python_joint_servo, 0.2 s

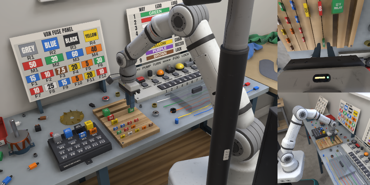R joints -32 29 102 0 50 102, 505 284 65, -1 0 -100, 94 34 -1, 21. Torso joints 447. Camera -521 417 725, 85 -14 -50, -20 -98 -5
arm.servo_j([-0.565, 0.499, 1.782, 0.006, 0.870, 1.785])
arm.gripper.move(0.021)
torso.move(0.447)

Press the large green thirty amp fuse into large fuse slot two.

arm.servo_j([-0.565, 0.517, 1.789, 0.006, 0.844, 1.785])
